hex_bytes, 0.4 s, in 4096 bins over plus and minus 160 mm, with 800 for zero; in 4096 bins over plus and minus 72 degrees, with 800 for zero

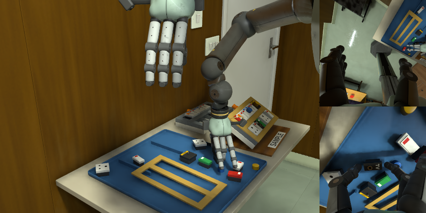R 195 564 1009, 1 100 0, 16 0 -99, 55, tips 0 -37 145, 23 103 129, 0 36 147, -23 102 129. L 23 141 583, 0 100 0, 28 0 96, 126, tips 0 76 145, 23 -74 147, 0 -74 147, -23 -74 147. Base. Camera 598, -1 35 94, 100 2 0

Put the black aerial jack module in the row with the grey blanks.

800800800800800800A8780083C7FB8008008008007AC801800800800800800800800800800000800800800800800800800800800800800800800800800
